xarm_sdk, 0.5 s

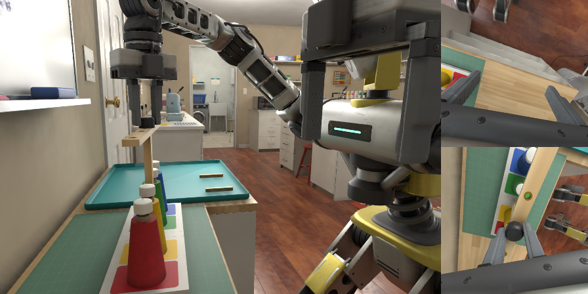R 506 -88 263, 1 0 -100, -93 -37 -1, 29. L 340 253 269, 0 0 -100, 0 100 0, 110. Base. Camera 535 459 304, -30 -94 -18, -95 31 0
right.set_servo_cartesian([506.1, -88.0, 262.9, -179.7, -0.1, -68.4])
right.set_gripper_position(224)
left.set_servo_cartesian([340.1, 252.7, 268.9, 180.0, 0.0, -180.0])
left.set_gripper_position(850)
base.move(0.0, 0.0, 0.0)

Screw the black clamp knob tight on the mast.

right.set_servo_cartesian([506.7, -87.4, 262.9, -179.8, -0.1, -72.6])
right.set_gripper_position(1)
